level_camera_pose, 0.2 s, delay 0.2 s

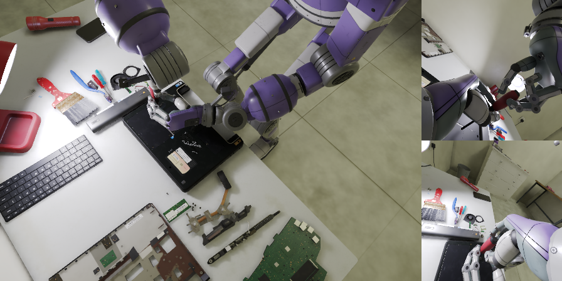R -91 635 468, -1 100 -4, -23 3 97, 17, tips 16 33 122, 25 73 126, 5 57 122, -10 43 56. L -102 681 470, -80 2 60, 60 5 80, 9, tips 16 -30 125, 22 -54 125, 4 -55 125, -9 -34 99. Base. Camera 788, 7 89 45, 100 -8 0
R477659367499600496477503597017t500500500i500500500m500500500r500500500 L475670368420502560560505580009t500500500i500500500m500500500r500500500 B500500500

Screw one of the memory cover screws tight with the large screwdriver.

R476657367499600496476503597039t499488501i498500498m501518503r500497508 L475670367420502560560505580009t500500501i499501501
